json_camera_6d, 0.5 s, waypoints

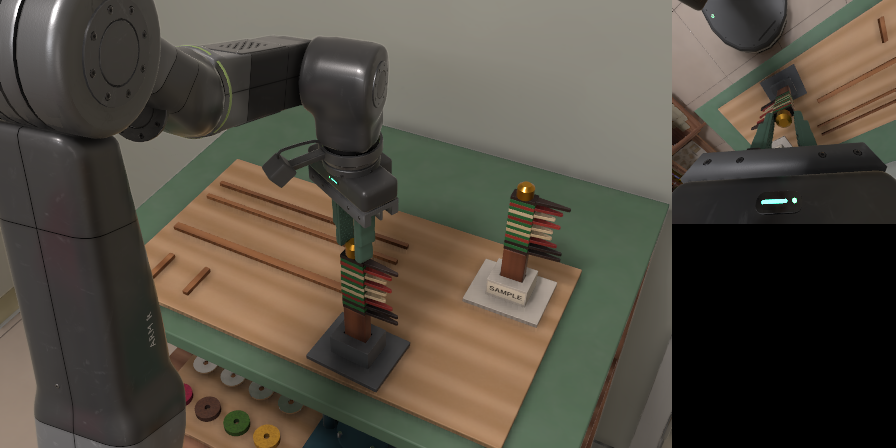R 22 22 913, 4 75 66, -56 -53 64, 28. Base. Camera 1655, -4 -75 -66
{"arm": {"position": [0.022, 0.022, 0.913], "rotation": [-0.826, 0.398, -0.398, -0.562, -0.528, 0.637], "gripper": 0.028}, "base": [0.000, 0.000, 0.000]}

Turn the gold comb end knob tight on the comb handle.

{"arm": {"position": [0.022, 0.022, 0.913], "rotation": [0.150, 0.648, -0.747, -0.988, 0.131, -0.085], "gripper": 0.028}, "base": [0.000, 0.000, 0.000]}
